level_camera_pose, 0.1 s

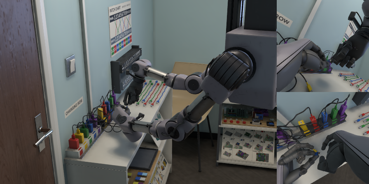R -65 671 1654, -11 78 -61, -41 52 75, 9, tips 16 29 108, 22 63 109, 5 44 74, -11 40 66, -27 38 59. L -87 681 1631, 18 20 96, 82 51 -26, 6, tips 23 -38 125, 21 -52 119, 5 -66 125, -11 -32 67, -26 -32 61. Base. Camera 785, -1 34 94, 100 3 0
R484668663489578439459552575009t500500500i500500500m500500500r500500500l500500500 L478670658518520596582551474006t500500500i500500500m500500500r500500500l500500500 B500500500

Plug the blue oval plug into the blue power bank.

R488665668489578439459552575010 L478670658518520596582551474000t504462479i499523486l500499500
